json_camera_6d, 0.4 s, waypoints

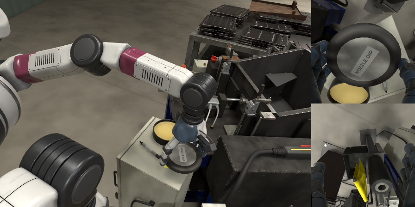R -130 265 390, -9 79 60, -3 -61 79, 126, tips 0 -75 145, 23 74 147, 0 74 147, -23 74 147. L 84 154 633, -8 79 60, -89 21 -40, 115, tips 0 68 145, 23 -61 147, 0 -65 146, -23 -61 147. Camera 555, 8 -79 -60
{"right": {"position": [-0.130, 0.265, 0.390], "rotation": [-0.996, -0.054, -0.075, -0.027, -0.608, 0.794], "gripper": 0.126, "thumb": [0.000, -0.075, 0.145], "index": [0.023, 0.074, 0.147], "middle": [0.000, 0.074, 0.147], "ring": [-0.023, 0.074, 0.147]}, "left": {"position": [0.084, 0.154, 0.633], "rotation": [0.444, 0.571, -0.690, -0.892, 0.213, -0.398], "gripper": 0.115, "thumb": [0.000, 0.068, 0.145], "index": [0.023, -0.061, 0.147], "middle": [0.000, -0.065, 0.146], "ring": [-0.023, -0.061, 0.147]}}

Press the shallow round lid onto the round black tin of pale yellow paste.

{"right": {"position": [-0.130, 0.265, 0.390], "rotation": [-0.996, -0.054, -0.075, -0.027, -0.608, 0.794], "gripper": 0.126, "thumb": [0.000, -0.075, 0.145], "index": [0.023, 0.074, 0.147], "middle": [0.000, 0.074, 0.147], "ring": [-0.023, 0.074, 0.147]}, "left": {"position": [0.080, 0.145, 0.647], "rotation": [0.442, 0.588, -0.677, -0.893, 0.217, -0.394], "gripper": 0.101, "thumb": [0.000, 0.035, 0.148], "index": [0.023, -0.045, 0.148], "middle": [0.000, -0.045, 0.148], "ring": [-0.023, -0.046, 0.149]}}
